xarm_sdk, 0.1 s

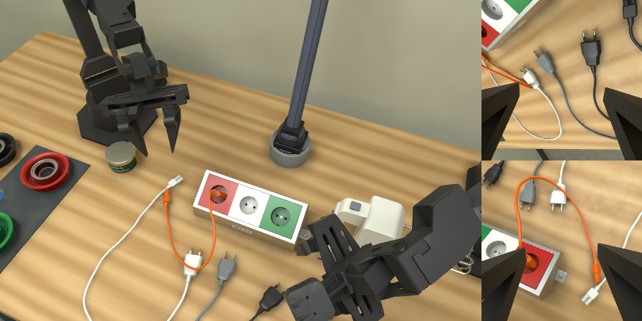R 267 -179 226, 31 32 -89, 40 -90 -19, 48. L 371 144 189, -16 -50 -85, 53 69 -50, 57. Camera 652 152 788, -58 -25 -78, -39 92 -1
right.set_servo_cartesian([266.7, -178.5, 226.2, -168.2, -24.0, 19.1])
right.set_gripper_position(622)
left.set_servo_cartesian([370.8, 143.8, 189.0, -149.8, 9.0, 147.5])
left.set_gripper_position(734)

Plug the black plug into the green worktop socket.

right.set_servo_cartesian([277.8, -201.1, 239.6, -166.7, -26.3, 20.7])
right.set_gripper_position(619)
left.set_servo_cartesian([374.5, 132.6, 177.3, -156.6, 14.8, 127.8])
left.set_gripper_position(686)
